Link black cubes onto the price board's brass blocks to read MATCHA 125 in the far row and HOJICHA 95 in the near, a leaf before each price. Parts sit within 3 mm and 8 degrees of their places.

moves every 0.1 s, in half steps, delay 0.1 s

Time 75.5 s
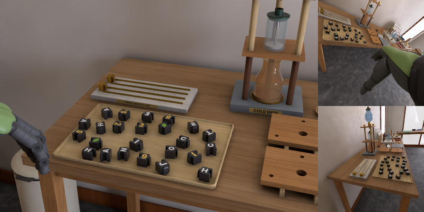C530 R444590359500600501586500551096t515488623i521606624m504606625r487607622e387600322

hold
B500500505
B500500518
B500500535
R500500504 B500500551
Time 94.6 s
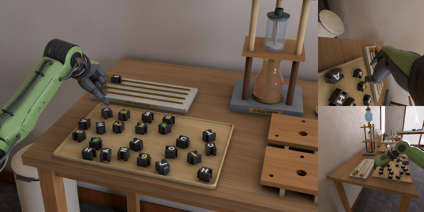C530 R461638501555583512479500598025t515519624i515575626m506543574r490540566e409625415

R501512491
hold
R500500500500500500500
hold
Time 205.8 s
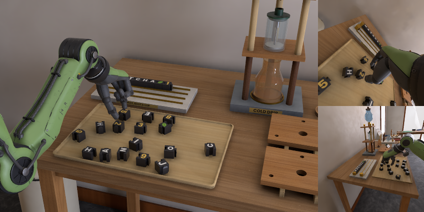C530 R473638482527596491534499594023t515520624i515574625m507543574r490540566e426624404

hold
hold
R499500502
hold
hold
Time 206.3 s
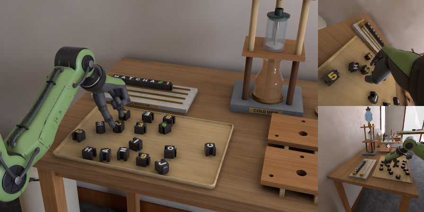C530 R471641479526596491534500594023t515520624i515574625m507543574r490540566e424625401

R500514503500498500500
R503526507
R502528504
R502522501t500504500i500497500
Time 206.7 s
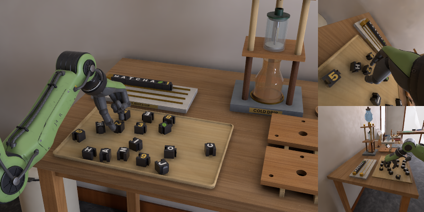C530 R472645480527596491533500594023t515520624i515574625m507543574r490540566e424625401

R500514500t500505500i500496500
Rt500505500i500496500
Rt500504500i500496500
Rt500503500i500496500
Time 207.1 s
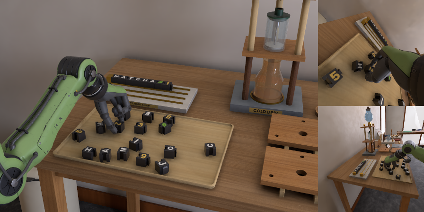C530 R472647480527596491533500594017t515525624i515570625m507543574r490540566e423625400

Rt500503500i500496500
Rt500503500i500496500
Rt500501500i500498500
R500500500498496499500t500503499i500496499m500500498r500500498
R497500500497484490500m500500497r500500497
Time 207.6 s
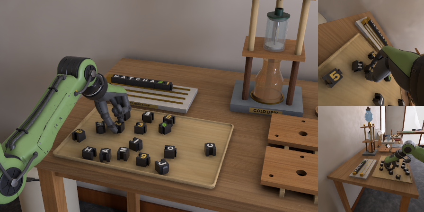C530 R472647480527596491533500594013t515527624i515567626m507543574r490540566e423625400

R496502499495472479500t500505499i500495499m500500497
R494504498494462471500m500500497r500500497
R492504497496460465500m500500497r500501498
R492504497497464466500i501496499
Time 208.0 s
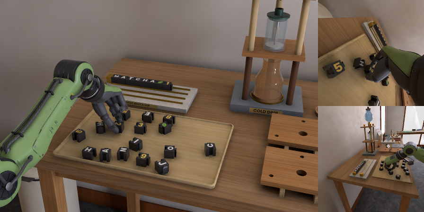C530 R472647480541591494515500599013t515527624i515566625m507543571r490540562e420626398

R495506496498472472500t500503499i501497499
R498504499500484483500t500501500i500499500m500500501
Rt500499500i500501500r500499501
Rt500498500i499502500
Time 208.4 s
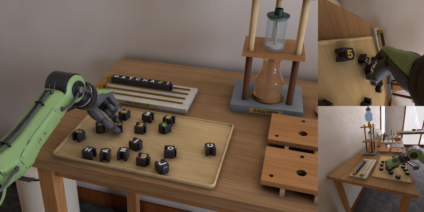C530 R471648480559581504494500600013t515527624i515567625m507543569r490541561e415627392

Rt501496500i500503500
Ri500503500
Rt500498500i500503500m500500501r500500501
Rt500499500m500500502r500500502
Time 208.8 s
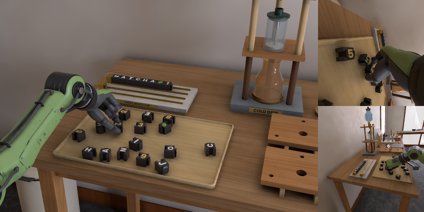C530 R471648480559581504494500600018t515524624i515570625m507543570r490540562e415627392

R500498500500502503500t499496500i500504500r500500503
R503498502501514516500t499495500i500504500m499500502r500500503
R505496504502532531500t500496500m499500503
R508496506504550545500
